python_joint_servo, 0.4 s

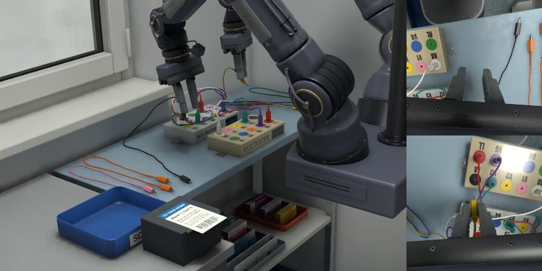R joints -25 41 -6 87 -16 67 14, 473 -76 166, -11 -4 -99, -26 96 0, 13. L joints 0 32 6 95 -19 67 4, 445 189 152, -20 -7 -98, 21 97 -11, 25. Torso joints 519. Base. Camera -616 1417 707, 59 -72 -36, -78 -63 -3
right.servo_j([-0.432, 0.710, -0.103, 1.522, -0.274, 1.171, 0.238])
right.gripper.move(0.013)
left.servo_j([0.001, 0.564, 0.107, 1.663, -0.340, 1.172, 0.076])
left.gripper.move(0.025)
torso.move(0.519)
base.move(0.000, 0.000, 0.000)

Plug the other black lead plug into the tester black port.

right.servo_j([-0.548, 0.779, -0.078, 1.481, -0.343, 0.918, 0.308])
right.gripper.move(0.000)
left.servo_j([0.069, 0.644, 0.015, 1.587, -0.344, 1.399, 0.076])
